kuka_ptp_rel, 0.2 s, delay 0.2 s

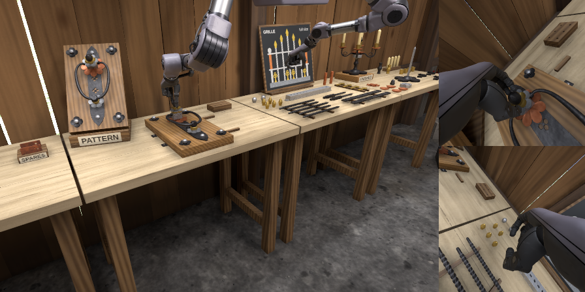R joints -54 40 140 19 -43 7, 229 -300 1032, 0 0 -100, 90 43 0, 14, tips 16 26 108, 23 66 110, 5 43 74, -11 40 66, -27 38 59. L joints -32 31 116 28 -43 -2, 316 363 948, 1 -1 -100, -97 25 -1, 33, tips 14 -23 124, 23 -70 125, 5 -71 125, -11 -40 64, -27 -38 57. Torso joints 663. Base. Camera -871 847 1323, 77 -46 -43, -53 -85 -3

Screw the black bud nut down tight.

R: PTP_REL {A1 0.02, A2 -0.20, A3 0.03, A4 0.05, A5 -0.10, A6 -0.21}
L: PTP_REL {A1 3.84, A2 -9.98, A3 -2.98, A4 -19.72, A5 -8.85, A6 21.20}
L: GRIP(32.1)
